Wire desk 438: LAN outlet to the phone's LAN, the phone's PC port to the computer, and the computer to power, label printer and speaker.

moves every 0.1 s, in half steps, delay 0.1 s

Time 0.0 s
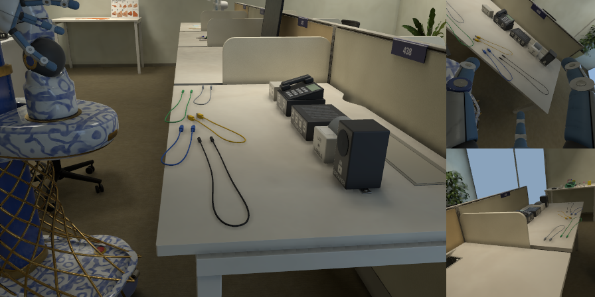C522 R410521481581545538542501409142t500418647i571541647m429541647e356461532

hold
B502503503
B507512511
B513525523
B518536533
B523544540
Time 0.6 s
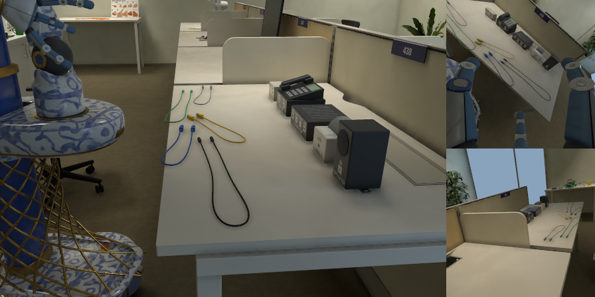C522 R418521490579545542546501411142t500418647i571541647m429541647e360461536

B526550545
B527554549
B526553548
B524549545
B522542539
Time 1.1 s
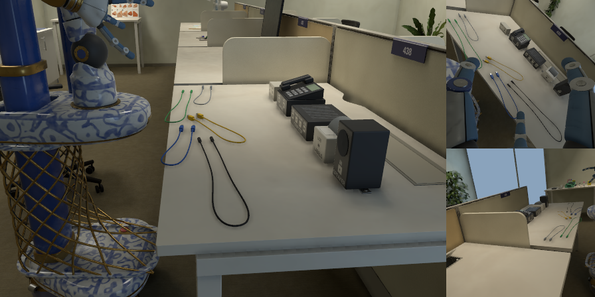C522 R444521526570545555561501421142t500418647i571541647m429541647e378461561

B518534531
B512523521
B505510509
hold
hold
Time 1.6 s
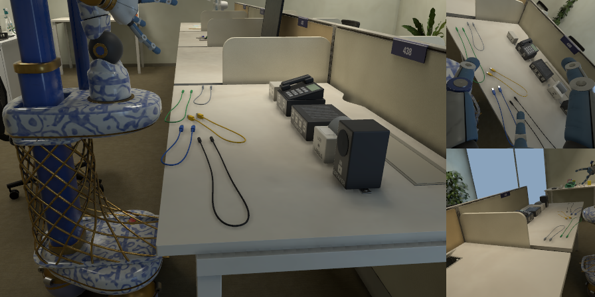C522 R453521545566545561568501426142t500418647i571541647m429541647e386461577

hold
hold
hold
hold
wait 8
R504508507496492501500t500501500i499499500m501499500
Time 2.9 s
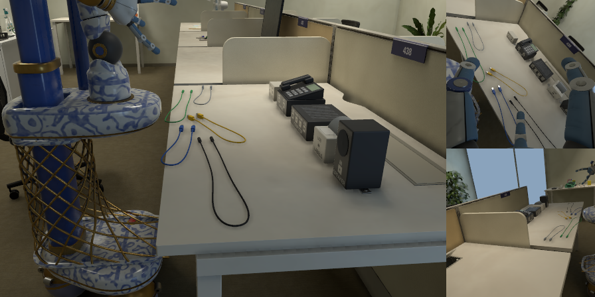C522 R453521545566545561567501426142t500418647i571541647m429541647e386461577

R510516514492486502500t500507500i494497500m506497500
R514522519490480503500t500512500i490494500m510494500
R515526521488476502500t500511500i490495500m510495500
R517528522488474502500t500509499i491495499m509495499
R518528524488474502500t500506500i491495500m509495500
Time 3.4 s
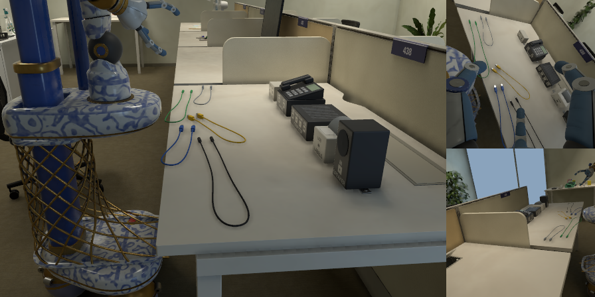C522 R456527549554551567579496439123t500431647i560535647m440535647e393460575

R518528524488474502500t500505500i491494500m509494500
R515528523488476502500t500505500i490494500m510494500
R517528522488476502500t500507500i490494500m510494500
R517526522490474501500t500508500i490494500m510494500
R517528522489474499500t500508500i490494498m510494498
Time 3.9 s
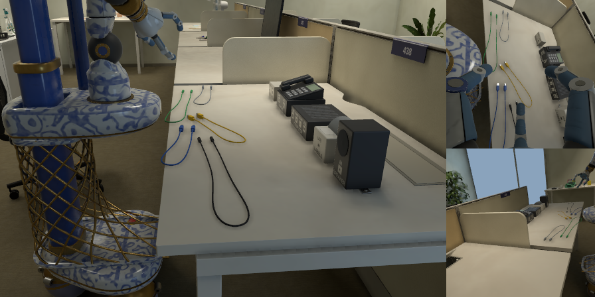C522 R460535556536559572592492461094t500440647i546526647m454526647e406459575

R515528523487474500500t500508500i490494494m510494494
R516526524487474500500t500508500i490494490m510494490
R518526524489476497500t500509500i489494488m511494488
R515528523489476497500t500511495i490494491m510494491
R515528523489474497500t500512491i490495496m510495496
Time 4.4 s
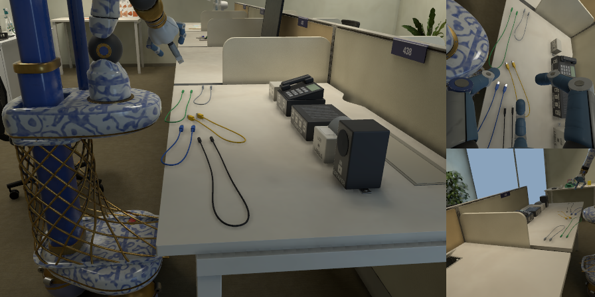C522 R464543562519567572598487485059t500454647i529516635m471516635e416460578

R516528524489474497500t500511488i491495499m509495499
R518528524489474497500t500512491i489494500m511494500
R515526523491474497500t500509495i495497500m505497500
R515526523491474497500t500507498i495497500m505497500
R516526524488476495500t500505499
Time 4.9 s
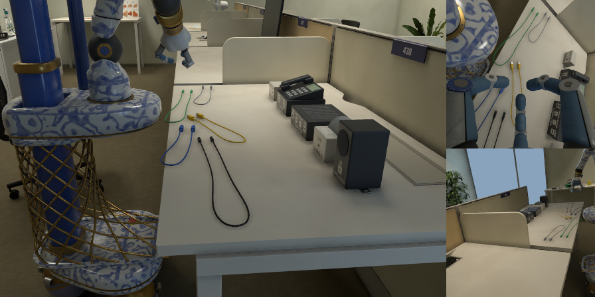C522 R468551569503574568598485512028t500472633i516510633m484510633e424461580

R516528524488476495500t500505499
R516528524490474495500t500506499i499499499
R518526524492474494500t500506500
R516526524490474495500t500505500e523508520
R513528523490474495500t500502500m501500499
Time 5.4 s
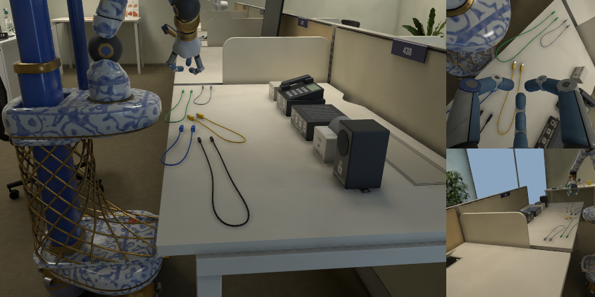C522 R472559575491580560591482538019t500480632i514508632m486508633e429463584

R516528524492476494500t500502499i496498498m505497497
R516526524492476494500t500502500i500500501m500500499
R516526524491474492500t500502499i497498498m503498498
R514528525491474492500t500501501i502501501m498501501
R513528523492474494500
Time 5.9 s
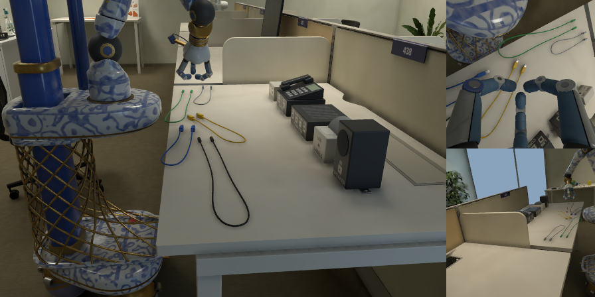C522 R476567582482585549578482560013t500484632i512507631m488507631e435465589

R514528525492474494500
R516528524491474492500
R516528524493474492500
R516528524493474492500
R514528525493474492500
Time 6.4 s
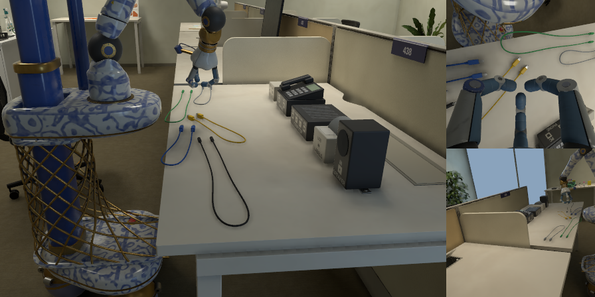C522 R480575588476590537558482579016t500484633i514508632m487508632e439468595

R514528525493476492500
R514530525493476492500e512512526
R511532524495474491500e512512526
R509536524495474491500
R506540521495476491500
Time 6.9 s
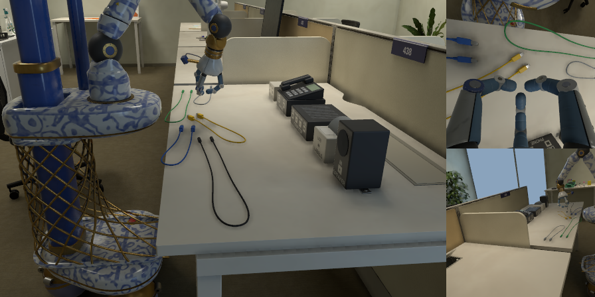C522 R484584595476593526535484592016t500484633i514508632m487508632e443471601

R502542520495478491500
R496538516496482493500
R495532510496486495500
R497518503
R498506501
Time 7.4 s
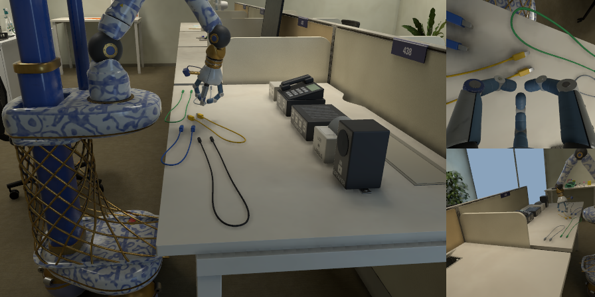C522 R484594599477596518518486597016t500484633i514508632m487508632e446474605

hold
hold
R492512502496490495500t500502499i498499499m501499499
R484526503490480488500t500505497i494497496m505497496
R482530503487478485500t500502499i498499499m502499499
R481530506487478485500t500504498i494497497m506497497
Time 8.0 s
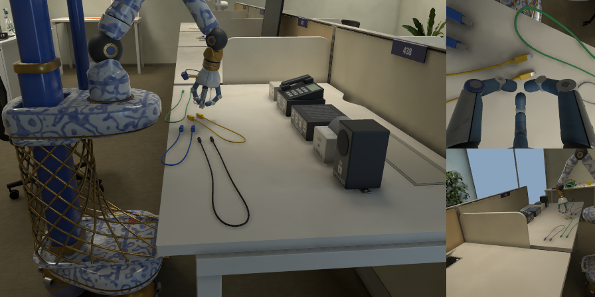C522 R482597599480597514510488599012t500486632i512507631m488507631e446474606

R481528506490478486500t500499502i502501503m498501503
R484526503490480486500
R490522503493484490500
R497516503496488493500i502501501
R502508501e502506512
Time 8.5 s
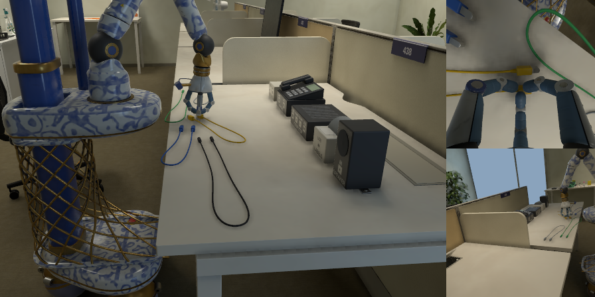C522 R478605600491600501490498599011t500486633i512507633m488507632e443473610

R506502505e502506512
R511502507
R513502509m498501502
R514502510501506502500
R516502510502514506500t500497500i502501500m495503503
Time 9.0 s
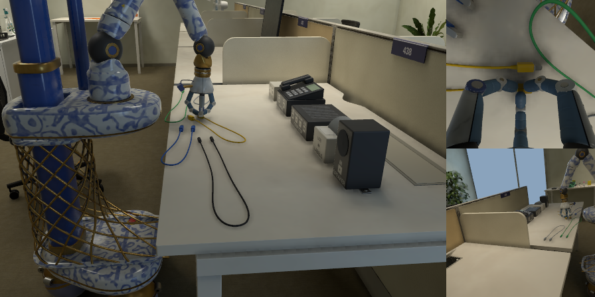C522 R480606601493600500487499599011t500486633i513507633m490506631e443474612

R516504505507522508500m493504503
R515506502510528512500i502502499m493504503
R510506499515532514500m495503502
R506506498517534516500i501501500m500500499
R501504498518532518500m502499499
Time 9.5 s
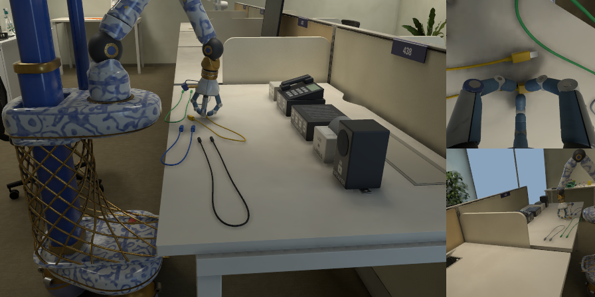C522 R484607603485598510509492599020t500483633i515508632m483510634e450478611

R501502496518530518500i500500501
R499504496520528517500
R497504497520526519500e536524474
R497504497522524518500
R497506497524522516500t500503500i497499500
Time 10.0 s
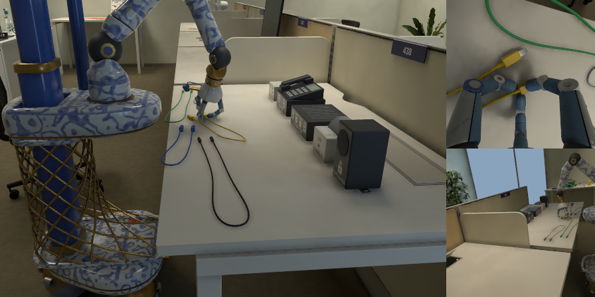C522 R483608603474591532539479590019t500483633i515508633m484509633e459483604

R499504496516512510500t500505500i495498500
R499504498i499500500
Rt500505500
R500506500500500500500t500505500
R500506500t500505500
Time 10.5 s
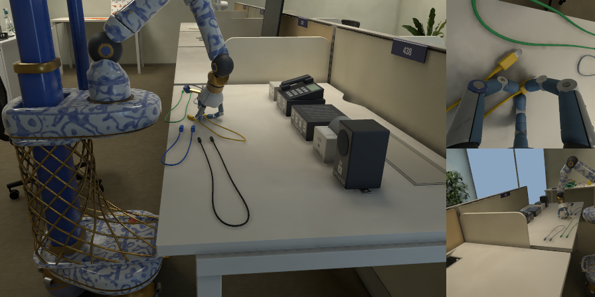C522 R483608603471585545549473583014t500489633i514508633m485509633e464487598

R500506500t500501499i497499499m501498499
Rt500502497i494496497m504496497
hold
Rm503496498
Ri496498499
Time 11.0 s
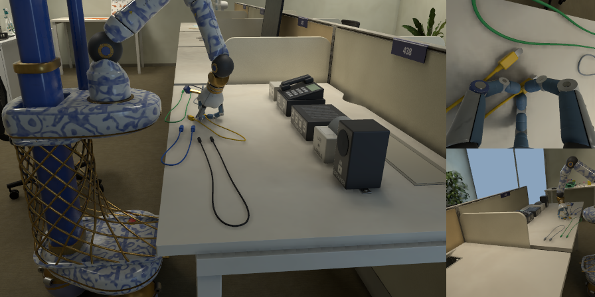C522 R483608603471585545549473583011t500491632i513507631m487509632e465487598

hold
R498504501i499500500
R498494501i499500501
R500486500
R500478500501500502500t500502499i497498499m503498499
R502474501t500503499i496498498m503498499
R506466505502500501500i496498498m503498498
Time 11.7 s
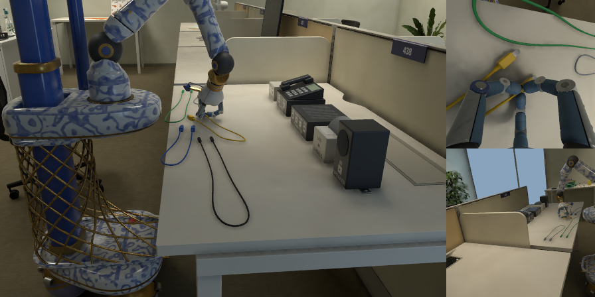C522 R483606603471585545550473583007t500492631i512507631m488507631e463485598

R509458508505500503500t500504498i496498498m505497497
R511456509507500504500i498499499e488488502
R511460509508498506500m504497498
R506476506t500505498i497498499m505496497
Rt500506497i496497498m507495496
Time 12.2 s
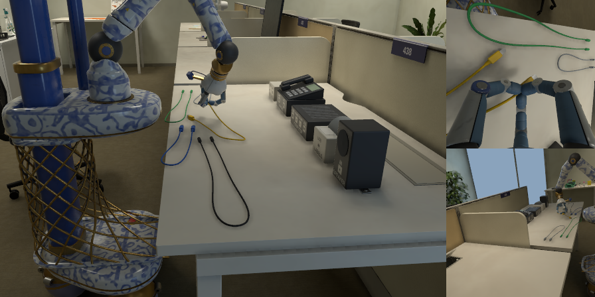C522 R485595605468581549550471581003t500493631i508505629m489507631e459482598

R501498502t500507496i495497497m507494495
Rm508494495
R500500500m508494494
R501500502500502500500t500507495
R508498512501512502500i495496496
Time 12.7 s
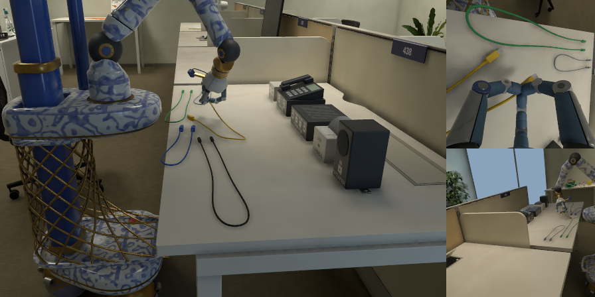C522 R486594605468581549550471581002t500494632i507505630m490508632e459481598

R515494523501522504500
R520494532502528506500
R524492537502532508500
R526492538502534508500
R524492539504536505500
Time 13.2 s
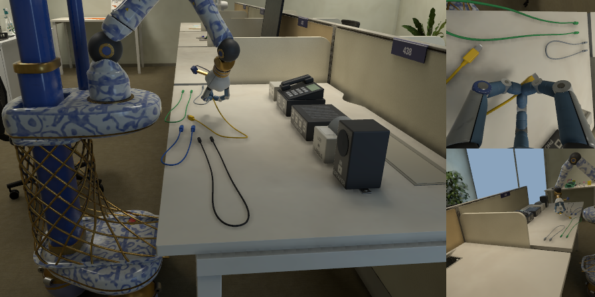C522 R490592612475579556567473569002t500494632i507505630m491508632e458481599

R524494539504536505500t500507495i494496496m508493494
R524494539504534507500i495496496
R525494541504534507500i494496496e492496515
R526494538504536505500t500508495e490496516
R524494539504536505500t500507495i495496496
